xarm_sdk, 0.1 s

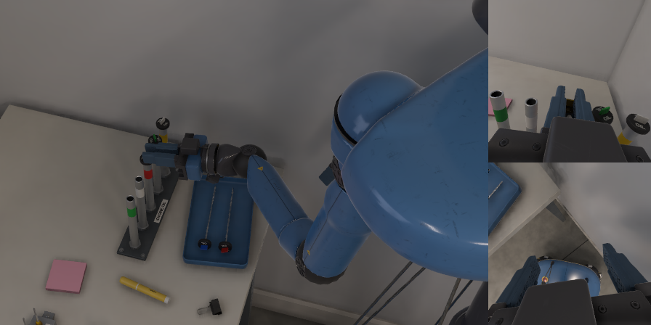R 432 -14 143, 32 12 -94, 36 -93 0, 94. L 581 396 218, 57 81 -12, 82 -57 0, 15. Camera -511 752 1604, 55 -30 -78, -43 -90 5
right.set_servo_cartesian([432.3, -13.8, 142.5, 180.0, -20.1, 21.0])
right.set_gripper_position(850)
left.set_servo_cartesian([580.8, 395.6, 217.8, 179.1, -83.1, 56.0])
left.set_gripper_position(133)

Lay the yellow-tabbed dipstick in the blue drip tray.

right.set_servo_cartesian([432.4, -13.7, 142.5, 179.9, -20.1, 21.0])
left.set_servo_cartesian([580.7, 396.1, 223.0, 179.4, -83.0, 55.7])
left.set_gripper_position(0)
